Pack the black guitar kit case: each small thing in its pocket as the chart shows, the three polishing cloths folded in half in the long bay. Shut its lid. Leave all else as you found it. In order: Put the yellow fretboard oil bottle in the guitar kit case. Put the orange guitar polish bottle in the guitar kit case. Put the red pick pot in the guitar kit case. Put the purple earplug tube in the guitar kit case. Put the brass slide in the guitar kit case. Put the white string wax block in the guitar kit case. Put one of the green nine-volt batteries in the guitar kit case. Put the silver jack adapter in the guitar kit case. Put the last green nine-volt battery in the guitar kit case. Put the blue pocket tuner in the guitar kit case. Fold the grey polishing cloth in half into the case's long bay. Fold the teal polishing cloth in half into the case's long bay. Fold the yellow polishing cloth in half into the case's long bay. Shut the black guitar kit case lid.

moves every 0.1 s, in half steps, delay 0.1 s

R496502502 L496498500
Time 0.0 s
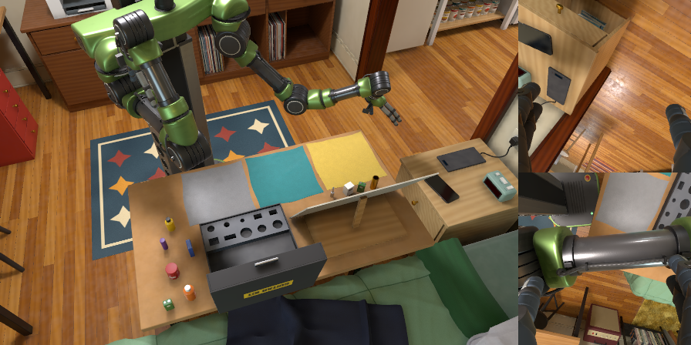C551 R410679480500600500563500422126t500425646i512574647m488574647e441701442 L628797569548588496446533577126t500575645i512426647m488426647e528771574

R496498502 L496498500
R496490502e500512500 L496490502e510480492
R496480502e497502499 L496478502e510468492
R494466500e497488499 L496464502e510452492
R494456500e497478499 L496452502e510442492
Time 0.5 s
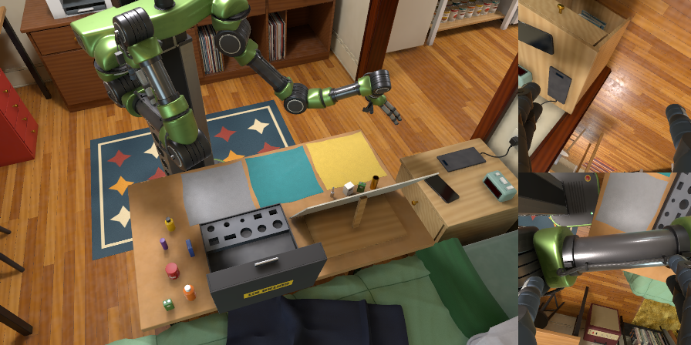C551 R410676480500600500563500422126t500425646i512574647m488574647e441697442 L628794569548588496446533577126t500575645i512426647m488426647e528768574

R494444500e500466500 L496442502e511436491
R496438502e500460500 L498436501e513434490
R496440502e500462500 L498440501e513436490
R496446502e500468500 L498444501e511438489
R496450502e500472500 L496448502e511438489
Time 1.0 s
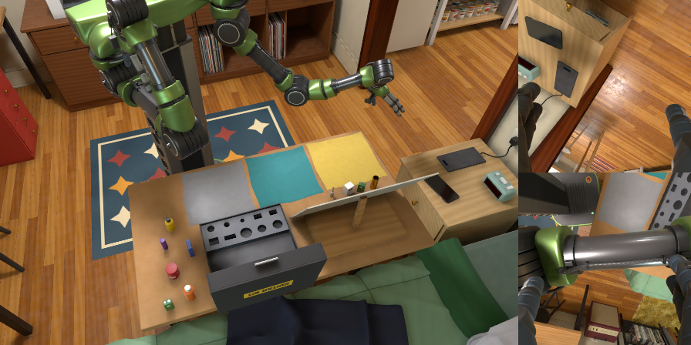C551 R410663480500600500563500422126t500425646i512574647m488574647e441685442 L628782569548588496446533577126t500575645i512426647m488426647e529756574

R496448502e500470500 L496446500e511438489
R494450502e500472500 L496448500e509438490
R494450502e500472500 L496448502e511438489
R494452502e500474500 L496450502e511438489
R496452502e500476500 L496452502e511438489
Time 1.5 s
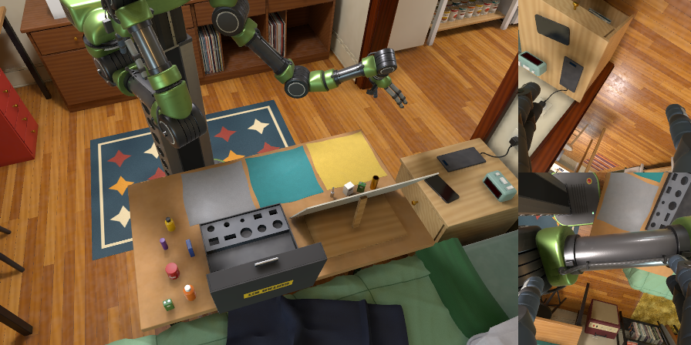C551 R410652480500600500563500422126t500425646i512574647m488574647e441674442 L628770569548588496446533577126t500575645i512426647m488426647e529745574

R496450502e500474500 L498450501e511438489
R496452500e499476498 L498450501e511438489
R494452500e499474498 L496448502e511438489
R494452500e499474498 L496448502e511438489
R494450502e500474500 L496450502e511438489
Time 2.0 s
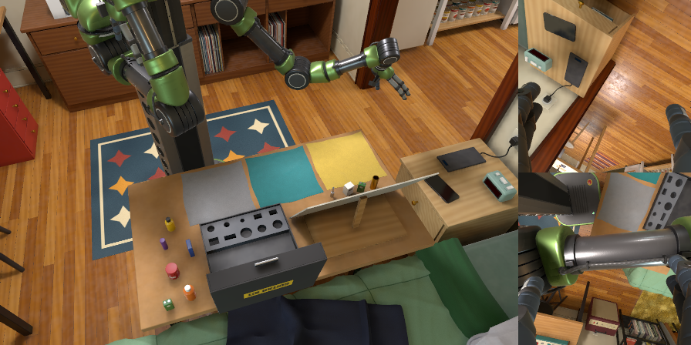C551 R410642480500600500563500422126t500425646i512574647m488574647e440663442 L628760569548588496446533577126t500575645i512426647m488426647e529735574

R496452502e500476500 L496452502e511438489
R496450502e500474500 L496450500e511436489
R496450502e500474500 L496448500e511436489
R494450502e500474500 L496448500e511436489
R494452502e500476500 L496450502e511436489
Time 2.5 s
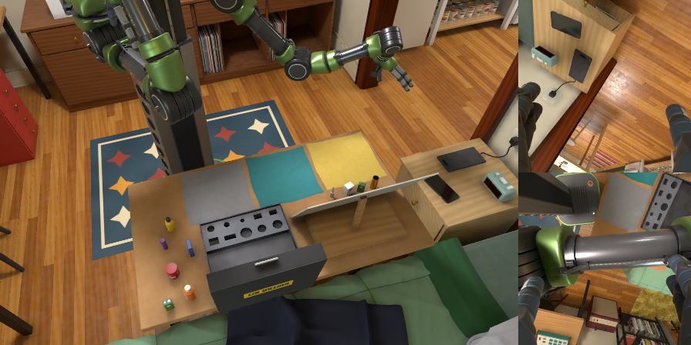C551 R410630480500600500563500422126t500425646i512574647m488574647e441652442 L628749569548588496446533577126t500575645i512426647m488426647e529724574

R494460502e500484500 L496458502e509438490
R494470502e500494500 L496468502e509448490
R496484502 Le511464489
hold
R496498500
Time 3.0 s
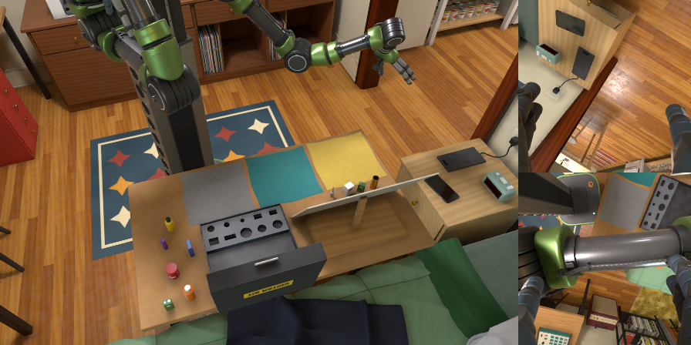C551 R410625480500600500563500422126t500425646i512574647m488574647e441646442 L628743569548588496446533577126t500575645i512426647m488426647e528716574

hold
hold
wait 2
L496498502
R496502502503502501500
R496502502504502505500
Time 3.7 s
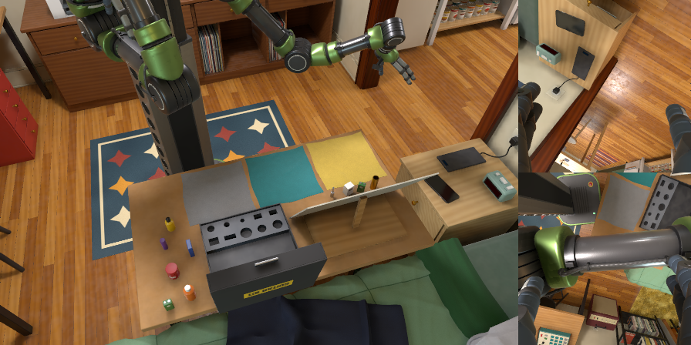C551 R410625480500600500563500422126t500425646i512574647m488574647e441646442 L628743569548588496446533577126t500575645i512426647m488426647e528716574

R496504502508504508500
R497506499509504511500
R497508499512506514500
R497508499513506516500
R498508501517508519500
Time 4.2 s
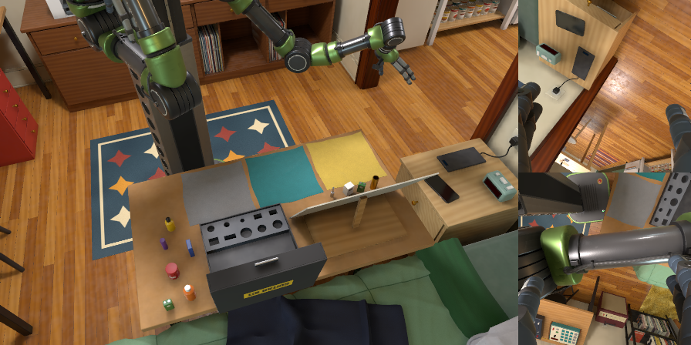C551 R410626480491599508559512420126t500425646i512574647m488574647e441652442 L628743569548588496446533577126t500575645i512426647m488426647e528716574

R500510500518508523500
R499512498522508526500
R499512498525506529500
R497510499526506532500
R496510500530504535500
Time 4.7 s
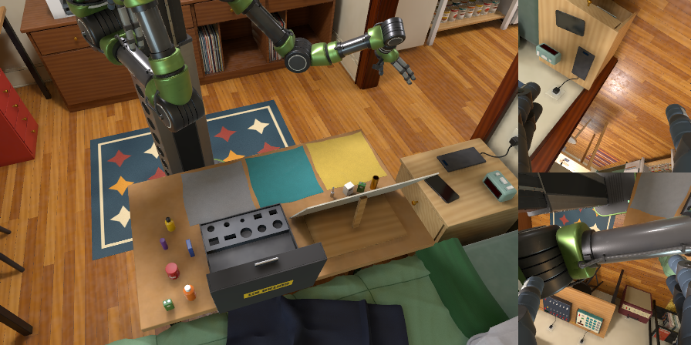C551 R410628480473593525550536421126t500425646i512574647m488574647e440666445 L628743569548588496446533577126t500575645i512426647m488426647e528716574

R494508500532504536500
R494506500536500539500
R490504498539498542500
R488500496544494543500
R486496493549494545500
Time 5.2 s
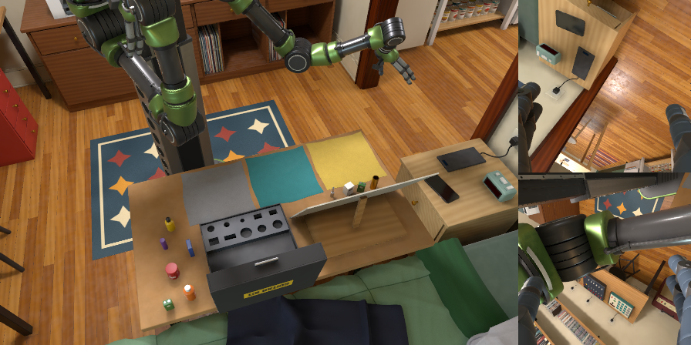C551 R409628480448571548535569436126t500425646i512574647m488574647e437686450 L628743569548588496446533577126t500575645i512426647m488426647e528716574

R486492488551490546500
R486488482556488546500
R489484474560486546500
R494482466564486549500
R501484454566486550500
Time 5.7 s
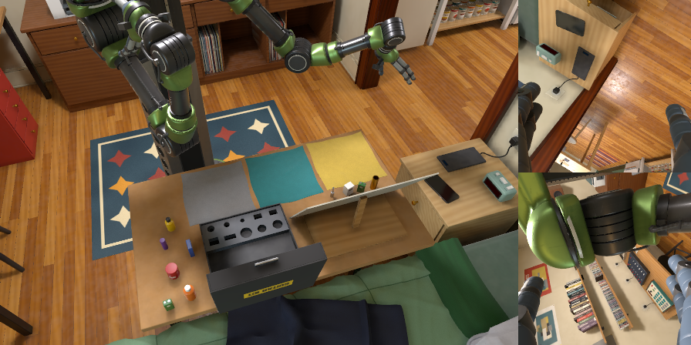C551 R407624476426524563509596474126t500425646i512574647m488574647e427708461 L628743569548588496446533577126t500575645i512426647m488426647e528716574

R507490445567486552500
R515496433570486553500
R525506425571486555500
R535518416571484557500
R540534410572484559500
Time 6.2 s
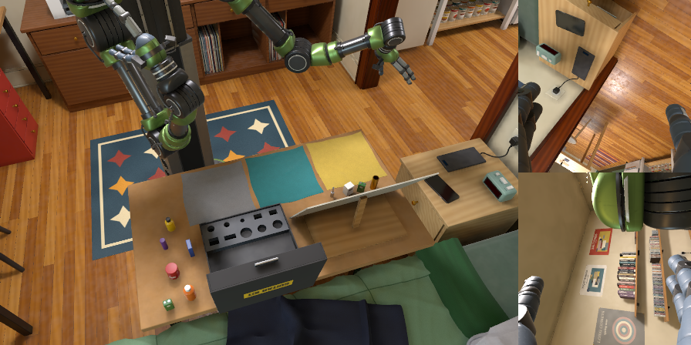C551 R411622461423461551470592525126t500425646i512574647m488574647e412727479 L628743569548588496446533577126t500575645i512426647m488426647e528716574

R550552406575482560500
R555572403575482562500
R560594406575482562500
R561616412574480563500
R560638421574480563500
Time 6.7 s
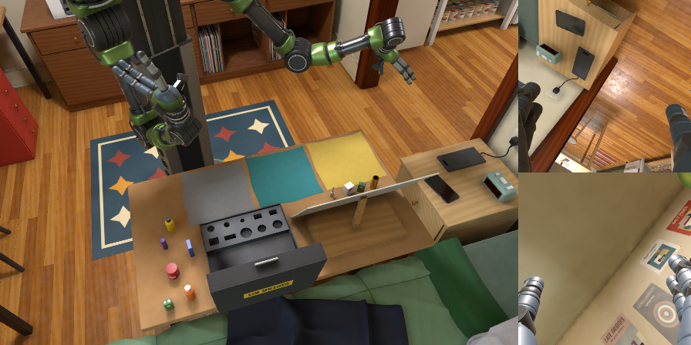C551 R425636439449414505431544558126t500425646i512574647m488574647e391739503 L628743569548588496446533577126t500575645i512426647m488426647e528716574

R559660432574478563500
R554680447575476562500
R546698466575474560500
R538712487575474560500
R528724510574472558500
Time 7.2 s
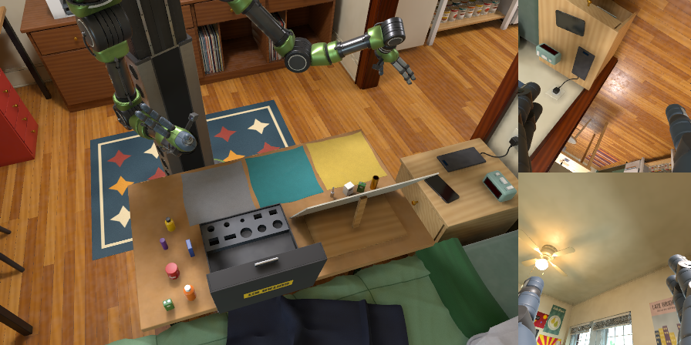C551 R438675426495414449417475549126t500425646i512574647m488574647e368738529 L628743569548588496446533577126t500575645i512426647m488426647e528716574

R516732534572472559500
R511738563570468564500
R511730589560466577500
R523700601539460590500
R536658598510454602500
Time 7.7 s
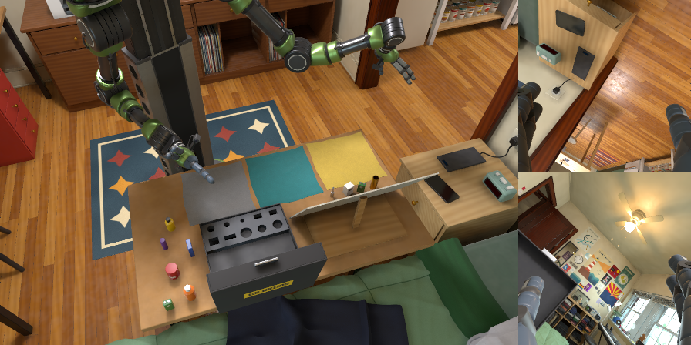C551 R444725439546458422439421507126t500425646i512574647m488574647e348727551 L628743569548588496446533577126t500575645i512426647m488426647e528716574

R550618579480448608500
R553592554458444613500
R544576527447442613500
R523570503445444612500
R499564483448448608500
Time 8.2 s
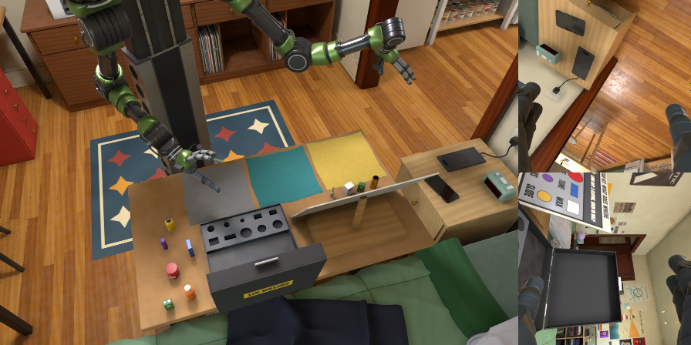C551 R455745451587497452506402518126t500425646i512574647m488574647e350727552 L628743569548588496446533577126t500575645i512426647m488426647e528716574

R476558469452454604500
R455548458460460601500
R439540452468466596500
R427530450477472590500
R420518453485476584500
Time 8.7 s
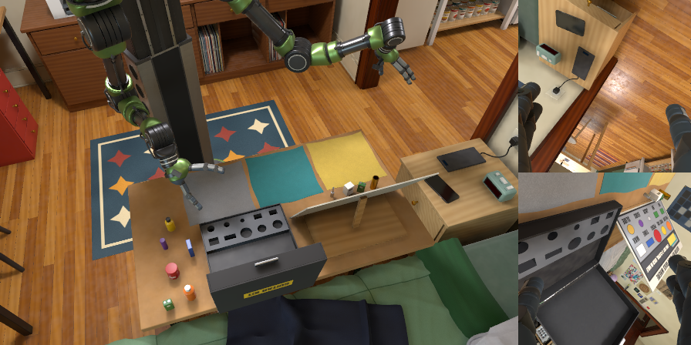C551 R447758443577558474561445557126t500425646i512574647m488574647e363735539 L628743569548588496446533577126t500575645i512426647m488426647e528716574

R416508459492480579500
R416498465498484572500
R419490471503486564500
R425484475506488556500
R430480482510490550500
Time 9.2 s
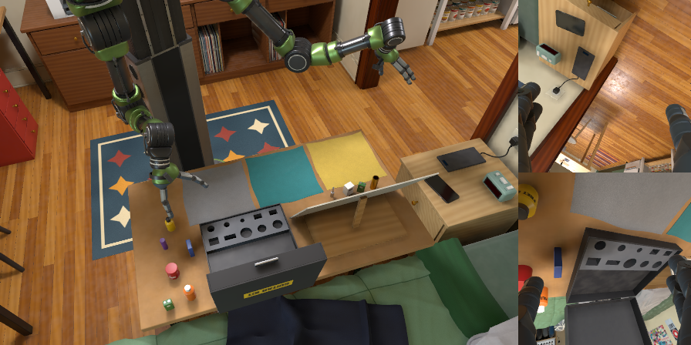C551 R428758436541589481572481567126t500425646i512574647m488574647e372739527 L628743569548588496446533577126t500575645i512426647m488426647e528716574

R438478487510492546500
R445476493512494540500
R451474497512494534500
R457474501514496529500
R461476501513498525500
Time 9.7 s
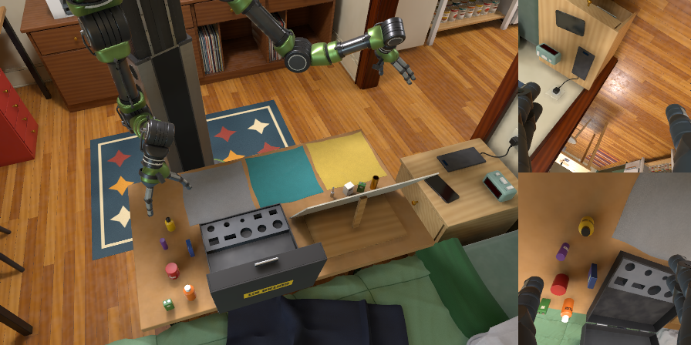C551 R416753434514599491572496570126t500425646i512574647m488574647e379740518 L628743569548588496446533577126t500575645i512426647m488426647e528716574

R468478502513498521500
R473482503511498517500
R479484502510498513500
R484490502506498510500
R488492503505500507500
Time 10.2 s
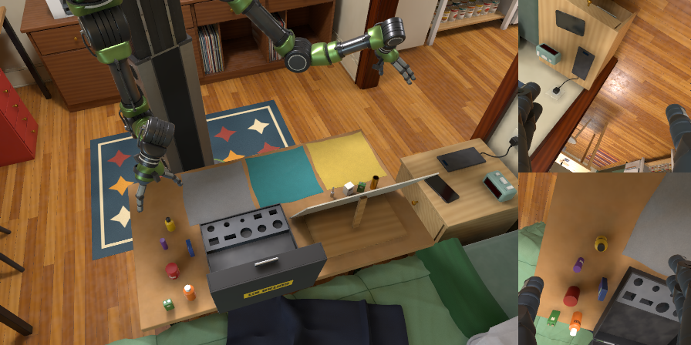C551 R411749435502600499571500571126t500425646i512574647m488574647e382740512 L628743569548588496446533577126t500575645i512426647m488426647e528716574

R491496504
hold
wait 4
R496504500
R494504500
hold
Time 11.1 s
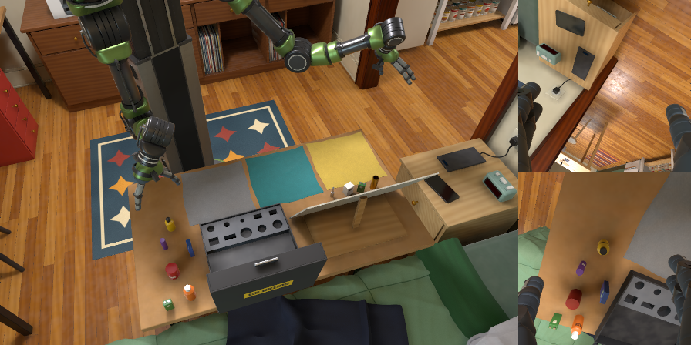C551 R410748435500600500571500570126t500425646i512574647m488574647e383740511 L628743569548588496446533577126t500575645i512426647m488426647e528716574

hold
hold
R496506502500494500500t500501500
R498512501500490500500t500505502i500496501m500496501
R500518500500484500500t500503500i500497500m500497500
R500522500500480500500t500506502i500495502m500495502
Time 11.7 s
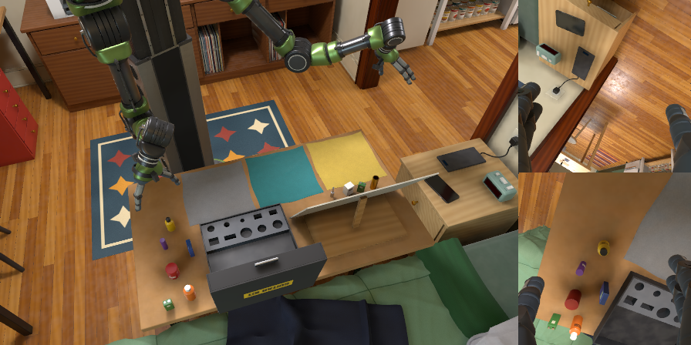C551 R410749435500600500568500573126t500427646i512572647m488572647e382740513 L628743569548588496446533577126t500575645i512426647m488426647e528716574

R502524499500476500500t500501499i500499499m500499499
R503526501500474500500t500502501i500498501m500498501
R503526501500472500500t500510503i500492502m500492502
R503526501500472500500t500502499i500497499m500497499
R502526499499472498500
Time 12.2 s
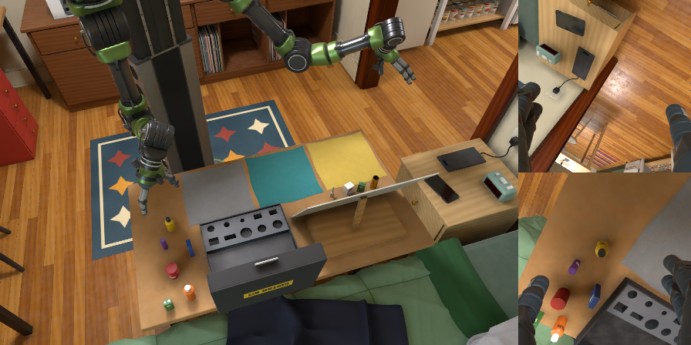C551 R411754435499600500554500584114t500435648i512566649m488566649e379740517 L628743569548588496446533577126t500575645i512426647m488426647e528716574

R502528499499472498500t500501497i500501498m500501498
R502528499499472498500t500501499i500498499m500498499
R500528500500474500500t500503500i500496500m500496500
R500524500500476500500t500504500i500496500m500496500
R500522500500478500500i500496500m500496500
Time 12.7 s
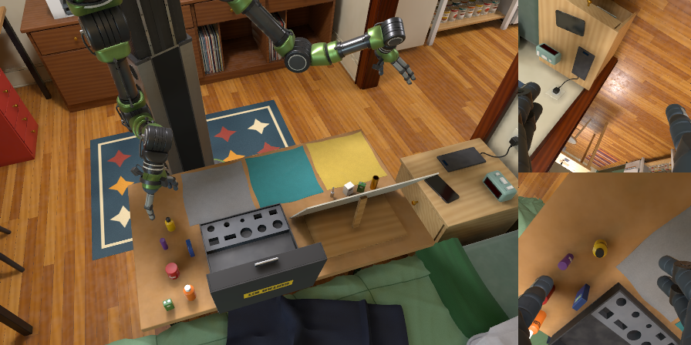C551 R412759435500600500535500594109t500436646i512562647m488562647e377740521 L628743569548588496446533577126t500575645i512426647m488426647e528716574

R500516500500484500500t500504500i500496500m500496500
R501512502499488498500t500505501i500495501m500495501
R498508501t500513501i500490501m500490501
Rt500502500i500498500m500498500
Rt500506500i500495500m500495500
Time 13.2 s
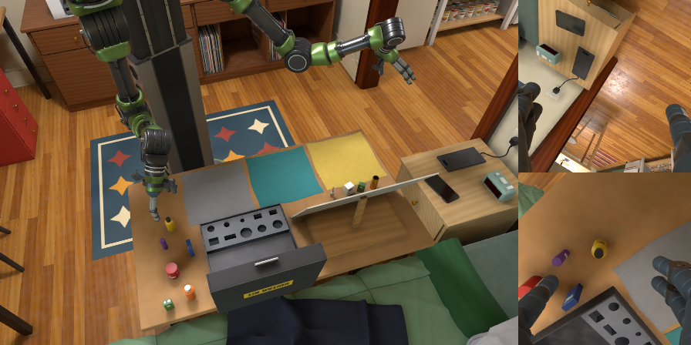C551 R413762435500600500526500597090t500447647i512554648m488554648e376739523 L628743569548588496446533577126t500575645i512426647m488426647e528716574

R498502501500500500500t500493499i500505499m500505499
hold
Rt500495499i500503499m500503499
R496504500500502500500
R496508500t500503500i500497500m500497500
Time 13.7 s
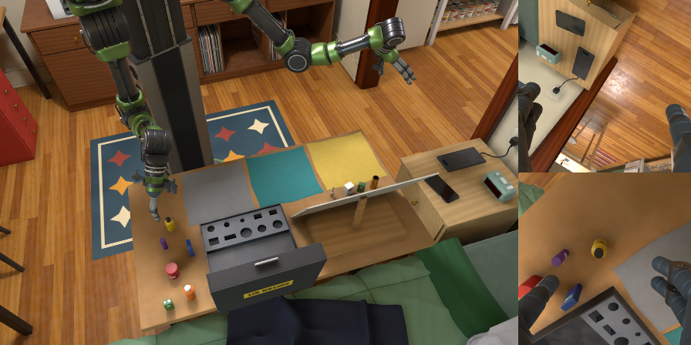C551 R413762435500600500526500597098t500442646i512557647m488557647e376739523 L628743569548588496446533577126t500575645i512426647m488426647e528716574

R496514500500506500500t500505501i500496501m500496501
R496518500500508500500t500503500i500496500m500496500
R495520498500508500500t500501500i500499500m500499500
R495522498500508500500t500508500i500494500m500494500
R495522498500510500500t500502500i500497500m500497500
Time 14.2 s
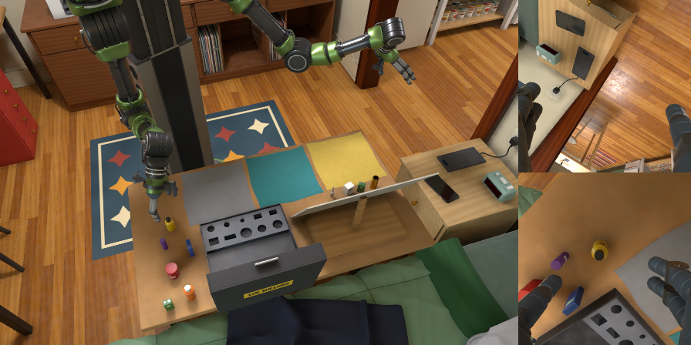C551 R413765434500600500530500595090t500445646i512553647m488553647e375739523 L628743569548588496446533577126t500575645i512426647m488426647e528716574

R495522498500510500500t500503500i500495500m500495500
R495522498500510500500t500503500i500495500m500495500
R495522498500510500500
R495522498500510500500i500495500m500495500
R495522498500510500500t500503500i500495500m500495500
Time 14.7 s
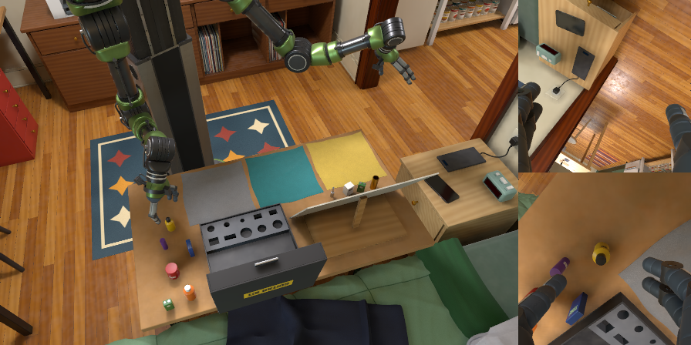C551 R412769434499600500537500593077t500452646i512546647m488546647e375739523 L628743569548588496446533577126t500575645i512426647m488426647e528716574

R495522498499510498500t500503500i500495500m500495500
R495522498499510498500t500507500i500495500m500495500
R495522498500510500500t500504500i500495500m500495500
R495522498500510500500t500507500i500495500m500495500
R495520498500508500500t500504499i500495500m500495500
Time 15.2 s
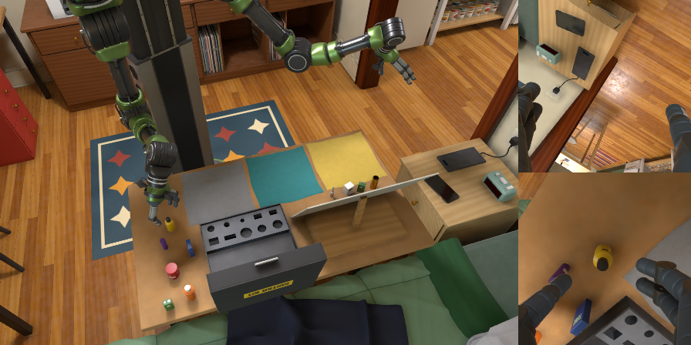C551 R412773433500600500543500590066t500457646i512540647m488540647e375739524 L628743569548588496446533577126t500575645i512426647m488426647e528716574

R495518498500508500500t500505500i500495500m500495500
R495514498500506500500t500502500i500499500m500499500
R496510500t500508499i500494499m500494499
Rt500503500i500499500m500499500
Rt500505499i500496499m500496499
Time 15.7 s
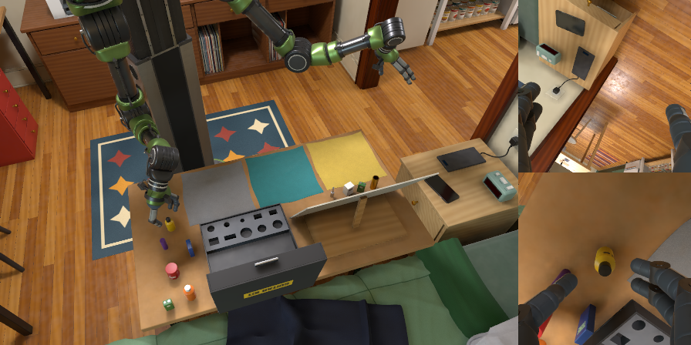C551 R411776432500600500548500588051t500465645i512533646m488533646e376739523 L628743569548588496446533577126t500575645i512426647m488426647e528716574

Rt500499500i500501500m500501500
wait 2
R498508501
R498516501t500501500
R498524501t500504500i500497500m500497500
R496530502499502498500t500503500
R496534502t500506499i500495500m500495500
